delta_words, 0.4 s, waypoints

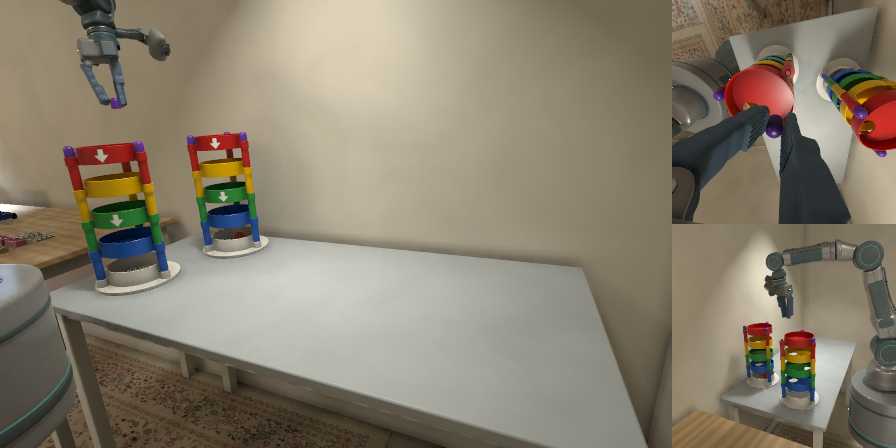R -557 -70 1009, 13 98 -16, 78 0 63, 20. Base. Camera 397, -2 28 96, 100 6 0

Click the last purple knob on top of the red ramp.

R left 22 down 70 away 32 cw 23 tipleft 1 close 20 B500500500
